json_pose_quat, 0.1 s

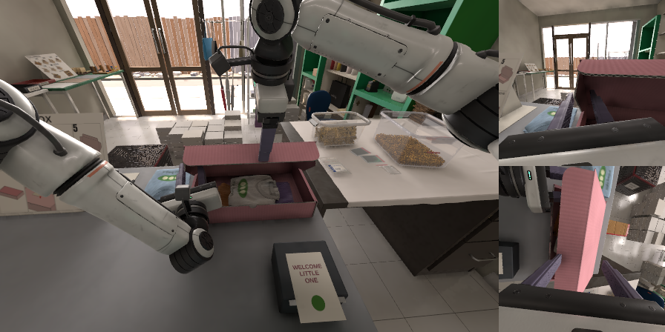R 556 -81 1041, 37 -1 -93, 93 -4 37, 100. L 595 115 942, 99 15 2, 15 -98 16, 40. Base. Head -6 36. Camera 157 -9 1252, 80 -8 -59, -10 -99 0
{"right": {"position": [0.556, -0.081, 1.041], "rotation": [0.136, 0.707, 0.681, 0.131], "gripper": 0.100}, "left": {"position": [0.595, 0.115, 0.942], "rotation": [0.001, 0.693, 0.109, 0.713], "gripper": 0.040}, "base": [0.000, 0.000, 0.000], "head": [-0.104, 0.629]}

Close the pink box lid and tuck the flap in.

{"right": {"rotation": [0.137, 0.707, 0.681, 0.132]}, "left": {"position": [0.563, 0.119, 0.942], "rotation": [-0.020, 0.712, 0.097, 0.695], "gripper": 0.034}}
